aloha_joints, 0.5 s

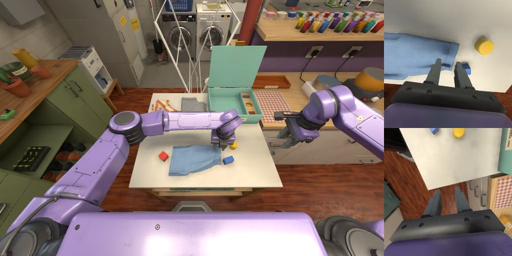R joints 80 93 108 128 55 119 -91, 373 -369 201, 0 0 -100, 100 -7 0, 34. L joints 82 -3 87 82 49 105 49, 406 -131 84, 0 0 -100, -7 -100 0, 34. Torso joints 806. Base. Head 0 55. Camera 122 -1 651, 57 0 -82, 0 -100 0
[1.423, -0.059, 1.517, 1.437, 0.852, 1.825, 0.858, 0.36, 1.402, 1.621, 1.892, 2.236, 0.963, 2.077, -1.586, 0.36, 0.806, 0.000, 0.000, 0.000, -0.001, 0.959]

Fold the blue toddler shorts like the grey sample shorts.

[1.336, -0.087, 1.469, 1.376, 0.816, 1.746, 0.878, 0.39, 1.402, 1.621, 1.892, 2.237, 0.962, 2.078, -1.585, 0.36, 0.806, 0.000, 0.000, 0.000, 0.001, 0.959]
